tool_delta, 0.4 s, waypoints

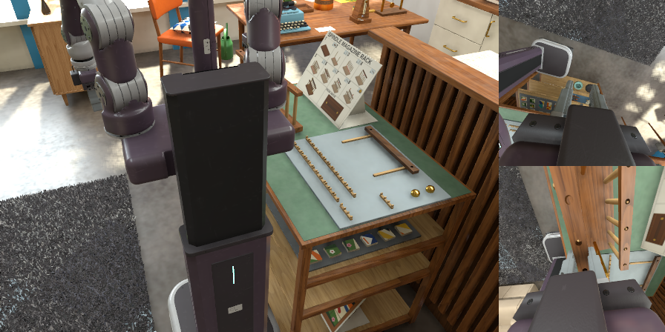R 23 638 1444, 2 100 -1, 91 -1 42, 25. L -482 609 1092, 0 100 0, -44 0 90, 34. Base. Camera 908, 0 62 79, 100 1 0

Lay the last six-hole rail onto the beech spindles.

R533495541500501498475 L499500500500500500500 B500500500
